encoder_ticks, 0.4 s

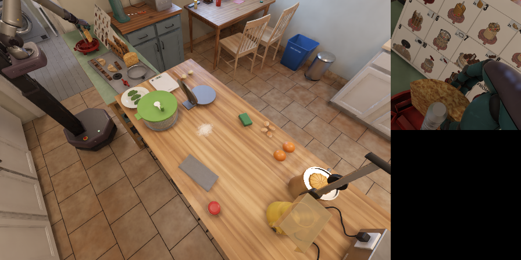R joints -8 43 22 103 52 -3 -43, 547 291 1040, -9 29 -95, 96 27 0, 43, tips 15 19 124, 24 79 126, 6 74 125, -10 43 56, -22 42 50. Torso joints 831. Base. Camera 366 -1673 1852, 32 42 -85, 78 -62 -2
1959,2533,2299,3215,2635,2009,1558,43,15,19,124,24,79,126,6,74,125,-10,43,56,-22,42,50,831,0,0,2048

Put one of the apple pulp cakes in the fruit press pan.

1992,2572,2351,3228,2612,1961,1571,28,17,35,120,23,70,124,6,66,123,-10,44,56,-22,42,50,831,0,0,2048
